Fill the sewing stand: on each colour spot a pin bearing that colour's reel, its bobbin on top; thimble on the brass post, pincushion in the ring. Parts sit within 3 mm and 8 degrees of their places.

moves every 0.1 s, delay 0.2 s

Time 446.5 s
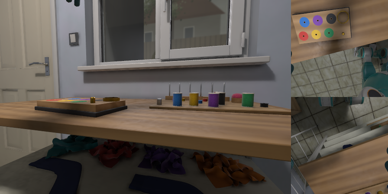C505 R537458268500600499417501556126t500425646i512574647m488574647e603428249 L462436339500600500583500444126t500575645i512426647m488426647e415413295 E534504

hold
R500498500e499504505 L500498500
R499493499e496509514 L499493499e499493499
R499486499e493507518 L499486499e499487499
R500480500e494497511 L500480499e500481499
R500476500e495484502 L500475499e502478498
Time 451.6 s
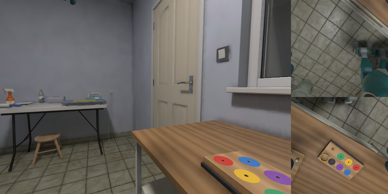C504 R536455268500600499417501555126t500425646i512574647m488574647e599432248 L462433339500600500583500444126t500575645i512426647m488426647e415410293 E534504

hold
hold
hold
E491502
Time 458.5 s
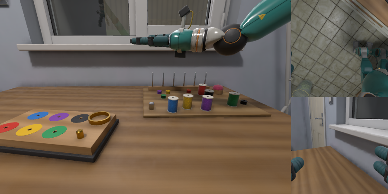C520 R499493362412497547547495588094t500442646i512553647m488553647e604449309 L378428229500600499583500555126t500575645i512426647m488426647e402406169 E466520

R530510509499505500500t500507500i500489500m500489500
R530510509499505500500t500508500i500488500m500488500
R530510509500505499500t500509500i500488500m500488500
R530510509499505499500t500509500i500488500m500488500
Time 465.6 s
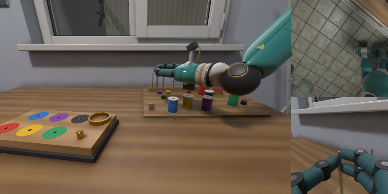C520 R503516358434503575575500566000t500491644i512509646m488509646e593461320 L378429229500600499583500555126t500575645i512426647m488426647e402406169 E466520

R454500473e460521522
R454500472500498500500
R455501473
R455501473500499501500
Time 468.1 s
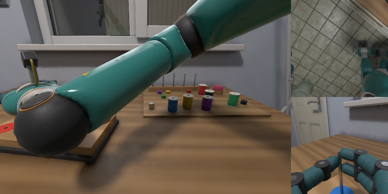C520 R427523322428504569570500572000t500491644i512509646m488509646e521493328 L378429229500600499583500555126t500575645i512426647m488426647e402406169 E466520

R500503500
hold
hold
R500500500
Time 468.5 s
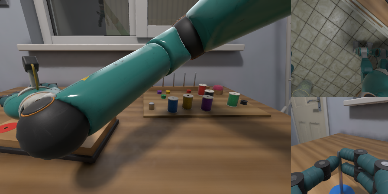C520 R426524322428504569569500572000t500491644i512509646m488509646e521494327 L378429229500600499583500555126t500575645i512426647m488426647e402406169 E466520

hold
R500501500
R500505501498500499500
R499509501497500498500t500508496i500493497m500493497
R500508501t500503499i500498499m500498499
R500504500t500499500i500501500m500501500
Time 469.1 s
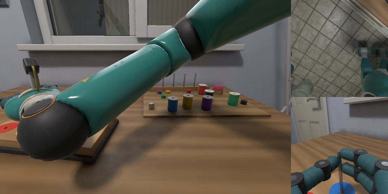C520 R426526323428506569569501572000t500491644i512509646m488509646e521494327 L378429229500600499583500555126t500575645i512426647m488426647e402406169 E466520

Rt500498500i500502500m500502500
Rt500497500i500503500m500503500
Rt500496500i500504500m500504500
Rm500503500
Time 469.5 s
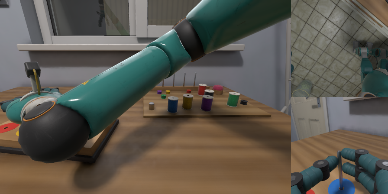C520 R426527323428507569569501572005t500489644i512511646m488511646e521495327 L378429229500600499583500555126t500575645i512426647m488426647e402406169 E466520

Rt500497500i500503500m500503500
Rt500497500
R503498499t500498501m500502501
R514490495t500498501i500501501
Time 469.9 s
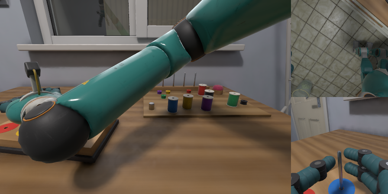C520 R426527323428507569569501572013t500485645i512515646m488515646e521495327 L378429229500600499583500555126t500575645i512426647m488426647e402406169 E466520

R527482492
R539479498
R546481508
R549486518500501500500
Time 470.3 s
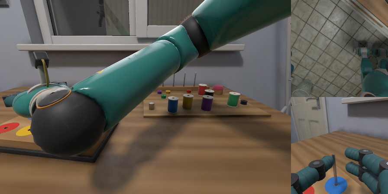C520 R437521321428507569569501572016t500483645i512516647m488516647e528491330 L378429229500600499583500555126t500575645i512426647m488426647e402406169 E466520

R548492524500502500500
R546496528501503500500e550480505
R545498530501503500500e550478501
R545499531e551477496
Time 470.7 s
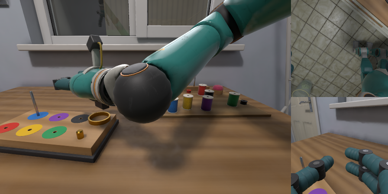C520 R458517330430507571571501570016t500483645i512516647m488516647e550482334 L378428229500600500583500555126t500575645i512426647m488426647e402406169 E466520

R545501532500502500500e552478492
R545501531500502500500e549477488
R545501530501502500500
R546501530501502500500
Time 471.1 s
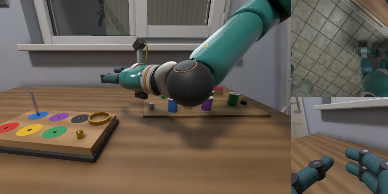C520 R478517344432507573573501568016t500483645i512516647m488516647e573472331 L378429229500600500583500555126t500575645i512426647m488426647e402406169 E466520

R546501529500502500500
R547501528500502500500
R548501527500502500500
R548501526
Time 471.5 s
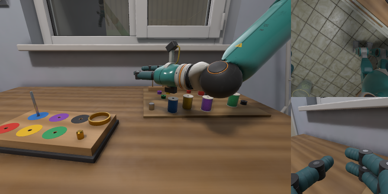C520 R498517356434506575575501566016t500483645i512516647m488516647e591463322 L378429229500600499583500555126t500575645i512426647m488426647e402406169 E466520

R549501525500502499500
R549501524
R549501523500502500500
R549501523500502500500
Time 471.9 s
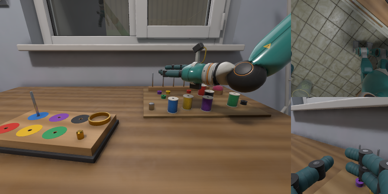C520 R520518368436506577577500564016t500483645i512516647m488516647e602455312 L378429229500600500583500555126t500575645i512426647m488426647e402406169 E466520

R550501523501503500500
R550502523501503500500
R548504524500503500500
R546506526
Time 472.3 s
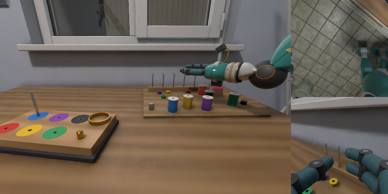C520 R542518377439505579579500561016t500483645i512516647m488516647e606450306 L378429229500600500583500555126t500575645i512426647m488426647e402406169 E466520

R541508528500502500500
R526511526
R511511522
R503507512
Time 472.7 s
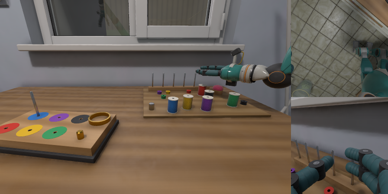C520 R558522389441505580581500559016t500483645i512516647m488516647e605453308 L378429229500600500583500555126t500575645i512426647m488426647e402406169 E466520

hold
hold
hold
R496504505
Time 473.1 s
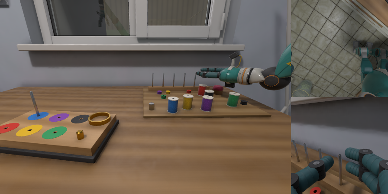C520 R559523392441505581581500559016t500483645i512516647m488516647e604455310 L378429229500600500583500555126t500575645i512426647m488426647e402406169 E466520

R492509510
R491510512
R493509510
R495505506
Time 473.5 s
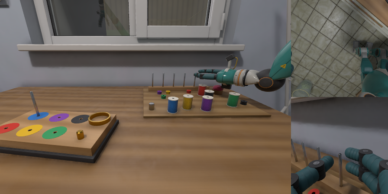C520 R557526395441505581581500559016t500483645i512516647m488516647e603458312 L378429229500600499583500555126t500575645i512426647m488426647e402406169 E466520

R498502502
hold
hold
R501500500501500501500t500505500i500494500m500494500
hold
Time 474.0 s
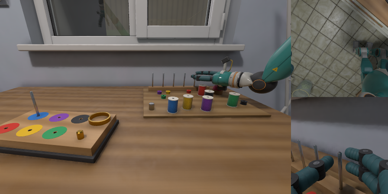C520 R555528397441505581581500559016t500483645i512516647m488516647e602460313 L378429229500600499583500555126t500575645i512426647m488426647e402406169 E466520

R500501500501500501500t500505500m500494500
Rt500503499i500497499m500497499
Rt500507498i500494498m500495498
Rt500501500i500499500m500499500
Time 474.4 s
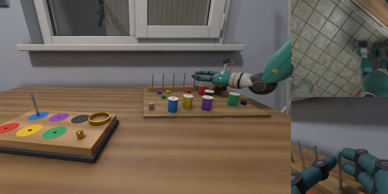C520 R556528397441503581581500559005t500488645i512510647m488510647e601461314 L378429229500600499583500555126t500575645i512426647m488426647e402406169 E466520

hold
hold
R500493500t500502499i500497499m500498499
R499486499t500508497i500493497m500494497
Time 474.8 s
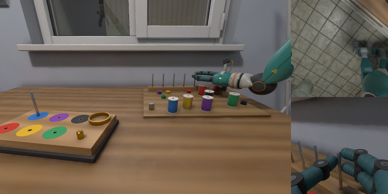C520 R556528397441503581581500559004t500489646i512510647m488510647e601461314 L378429229500600499583500555126t500575645i512426647m488426647e402406169 E466520

R496479496t500512495i500490496m500490496
R490476492t500514493i500489495m500490495
R477479483t500513494m500490496
R465487474500499500500m500490496
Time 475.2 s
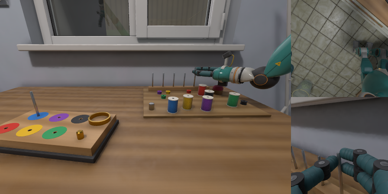C520 R554520395441503581581500559000t500491645i512508646m488508646e604455310 L378429229500600499583500555126t500575645i512426647m488426647e402406169 E466520

R459493469500494500500
R458496468500490500500
R459498468500490500500
R459500468501491500500
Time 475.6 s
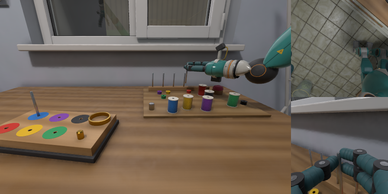C520 R537516383436504576577500564000t500491645i512508646m488508646e605452308 L378429229500600499583500555126t500575645i512426647m488426647e402406169 E466520

R459501468501492501500
R458501468500493501500
R458501468500494500500
R458500468500494500500e488509513
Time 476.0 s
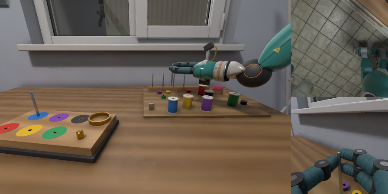C520 R519516369427503569569500573000t500491645i512508646m488508646e603454311 L378429229500600499583500555126t500575645i512426647m488426647e402406169 E466520

R458500468500494500500e486510515
R457500468500493500500
R459502468500493500500
R459501469500494501500
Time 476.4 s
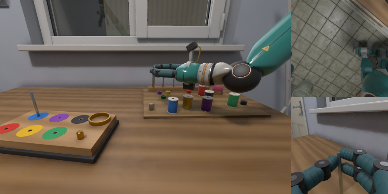C520 R500516354421503562562500579000t500491645i512508646m488508646e597460317 L378429229500600499583500555126t500575645i512426647m488426647e402406169 E466520

R458500469500494501500
R459500469500494500500
R458501468500493500500e470520517
R458501468500492500500e467519516
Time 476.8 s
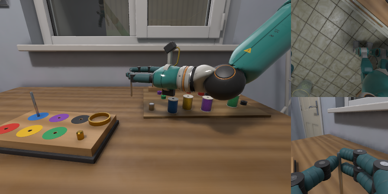C520 R481517341416503554554500584000t500491645i512508646m488508646e588469324 L378429229500600499583500555126t500575645i512426647m488426647e402406169 E466520

R458501469500490500500e467516514
R457502470500490500500
R457504473500493500500
R458505476
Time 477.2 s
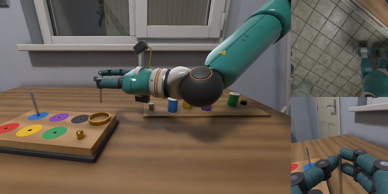C520 R463517327409503542542500591000t500491645i512508646m488508646e573477331 L378429229500600499583500555126t500575645i512426647m488426647e402406169 E466520

R465506483499500500500
R474507491
R486504497
hold
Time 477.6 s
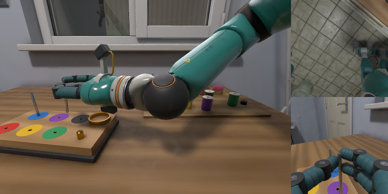C520 R447520319409503540540500592000t500491645i512508646m488508646e557486333 L378429229500600499583500555126t500575645i512426647m488426647e402406169 E466520

hold
R501500500
hold
hold
R496502502499500495500
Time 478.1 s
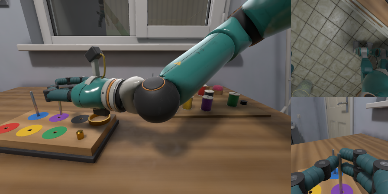C520 R446520319409503540540501591000t500491645i512508646m488508646e556486333 L378429229500600499583500555126t500575645i512426647m488426647e402406169 E466520

R493503504498500492500e491486504
R492502504498500494500
R493502503
R494502502
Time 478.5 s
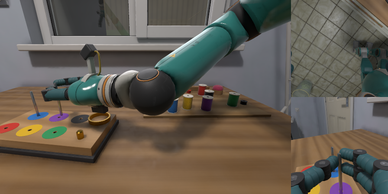C520 R444521320409511540540499591000t500491645i512508646m488508646e553482334 L378429229500600499583500555126t500575645i512426647m488426647e402406169 E466520

R496504502
R497505502
R497504501
R499504500
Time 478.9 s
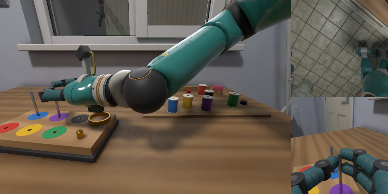C520 R442522321409512540540499591000t500491645i512508646m488508646e552483334 L378429229500600499583500555126t500575645i512426647m488426647e402406169 E466520

R500503500
hold
R500500500
hold
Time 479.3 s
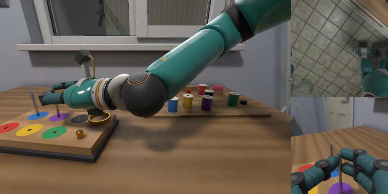C520 R441524321409512540540499591000t500491645i512508646m488508646e551484334 L378429229500600499583500555126t500575645i512426647m488426647e402406169 E466520

hold
R500505500500500498500
R499510500499500497500t500509496i500492497m500492497
R498508500499500498500t500503499i500497499m500497499
R499504500t500499500i500501500m500501500
Rt500498500i500502500m500502500
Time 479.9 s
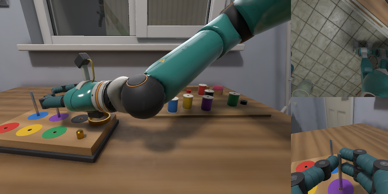C520 R441526321410514540540499591001t500491645i512508646m488509646e551485334 L378429229500600499583500555126t500575645i512426647m488426647e402406169 E466520

Rt500497500i500503500m500503500
Rt500496500i500504500m500504500
Rt500495500i500505500m500505500
hold
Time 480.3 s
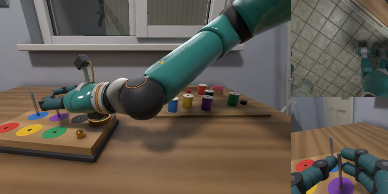C520 R441527321410515540540499591007t500487645i512511647m488512646e551485334 L378429229500600499583500555126t500575645i512426647m488426647e402406169 E466520

R501500500i500503500
R509495500t500499500
R522488500
R535485506
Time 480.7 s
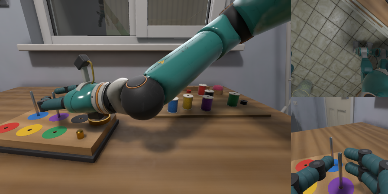C520 R442526321410515540540499591015t500484645i512515647m488515647e552484334 L378429229500600499583500555126t500575645i512426647m488426647e402406169 E466520

R542487513
R545490519500501500500
R544493523501503501500
R543495525501504501500e541478485
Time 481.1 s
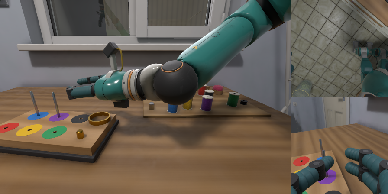C520 R460521326410515541541499591015t500483645i512516647m488516647e571475332 L378429229500600500583500555126t500575645i512426647m488426647e402406169 E466520

R543498526501504501500e536477484
R543499528500504501500e535480481
R543500529500504501500e533481480
R542499529501503501500
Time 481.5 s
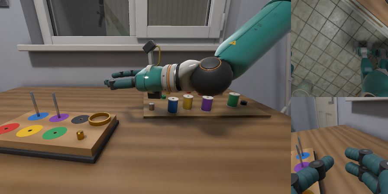C520 R479520338412513546547499588015t500483645i512516647m488516647e588466324 L378429229500600499583500555126t500575645i512426647m488426647e402406169 E466520

R542500528501503500500
R541500528500503500500
R541500529500503501500
R542500529500503501500
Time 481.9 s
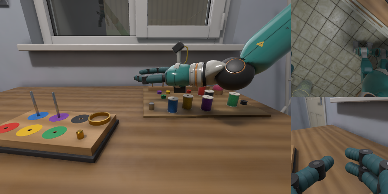C520 R497519350415512551551499586015t500483645i512516647m488516647e599458315 L378429229500600500583500555126t500575645i512426647m488426647e402406169 E466520

R542500528500503501500
R542500528500503501500
R542500529500503500500
R542500529500504500500
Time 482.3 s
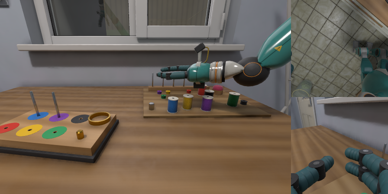C520 R516519363417510554555500584015t500483645i512516647m488516647e604452309 L378429229500600500583500555126t500575645i512426647m488426647e402406169 E466520

R541500529501504501500
R541501530501505502500
R540502531500506501500
R537504532500505501500
